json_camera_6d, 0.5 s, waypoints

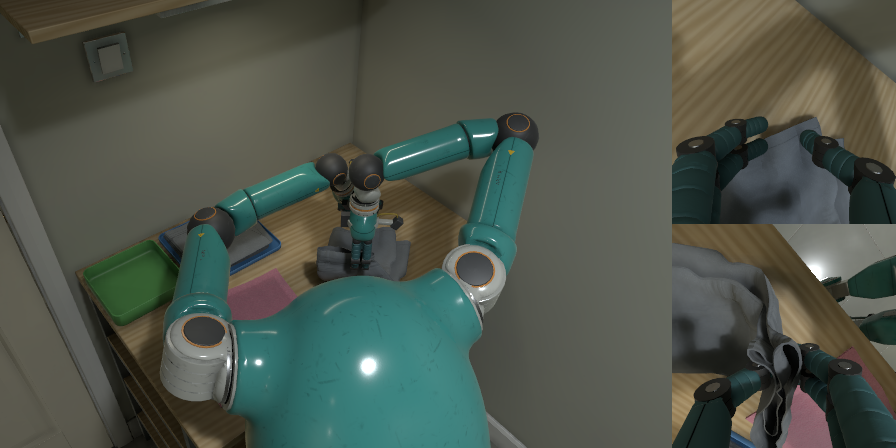R 52 84 1236, -4 79 61, -2 61 -79, 0, tips 0 -10 145, 12 4 147, -12 5 147. L 75 -36 1433, 36 36 86, 91 7 -41, 29, tips 0 23 145, 12 -23 147, -12 -23 147. Base. Camera 1820, 4 -74 -67
{"right": {"position": [0.052, 0.084, 1.236], "rotation": [0.999, 0.038, 0.010, -0.016, 0.614, -0.789], "gripper": 0.000, "thumb": [0.000, -0.010, 0.145], "index": [0.012, 0.004, 0.147], "middle": [-0.012, 0.005, 0.147]}, "left": {"position": [0.075, -0.036, 1.433], "rotation": [0.201, -0.932, 0.301, 0.911, 0.065, -0.408], "gripper": 0.029, "thumb": [0.000, 0.023, 0.145], "index": [0.012, -0.023, 0.147], "middle": [-0.012, -0.023, 0.147]}, "base": [0.000, 0.000, 0.000]}

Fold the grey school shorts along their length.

{"right": {"position": [0.054, 0.085, 1.237], "rotation": [0.999, 0.038, 0.010, -0.016, 0.614, -0.789], "gripper": 0.000, "thumb": [0.000, 0.016, 0.131], "index": [0.012, -0.016, 0.136], "middle": [-0.012, -0.016, 0.136]}, "left": {"position": [0.101, -0.025, 1.443], "rotation": [0.463, -0.881, 0.101, 0.764, 0.339, -0.549], "gripper": 0.030, "thumb": [0.000, 0.024, 0.145], "index": [0.012, -0.023, 0.147], "middle": [-0.012, -0.023, 0.146]}, "base": [0.000, 0.000, 0.000]}
